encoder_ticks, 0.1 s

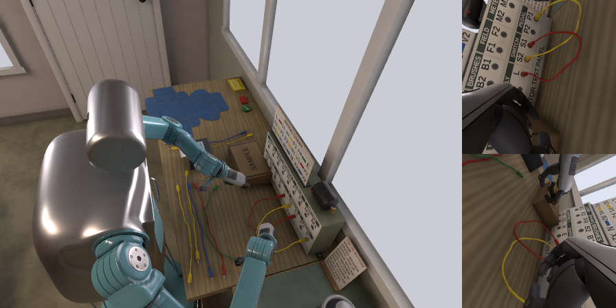R joints 46 43 -52 113 47 -55 -25, 511 -135 843, 41 -9 -91, 30 95 4, 7, tips 18 31 106, 18 63 108, 7 44 73. L joints 46 37 -65 124 8 -87 33, 471 153 831, 21 36 -91, -88 47 -2, 12, tips 18 -28 107, 18 -67 107, 7 -43 74. Torso joints 271. Base. Camera 210 -539 1800, 22 65 -73, 96 -28 3
2567,2541,1456,3334,2585,1426,1763,7,18,31,106,18,63,108,7,44,73,2574,2470,1313,3455,2142,1058,2420,12,18,-28,107,18,-67,107,7,-43,74,271,0,0,2048

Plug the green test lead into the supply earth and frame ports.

2477,2606,1488,3443,2466,1397,1908,7,17,31,106,18,62,108,7,43,74,2574,2470,1313,3455,2141,1058,2419,13,18,-28,107,17,-67,108,7,-43,74,271,0,0,2048
